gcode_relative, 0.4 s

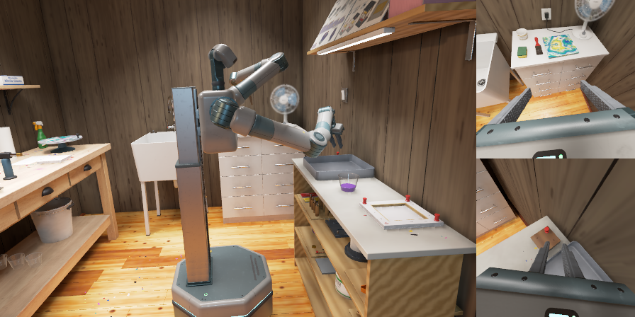R 743 182 907, 44 40 -80, 67 -74 0, 32. L 229 711 1142, 22 66 -72, 98 -17 14, 128. Base. Camera 44 -1502 1303, 6 97 -25, 100 -7 -5

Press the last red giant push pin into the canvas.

T1 G91 G1 X10.7 Y39.9 Z-19.2 A-0.3 B-0.1 C3.3 S31.6
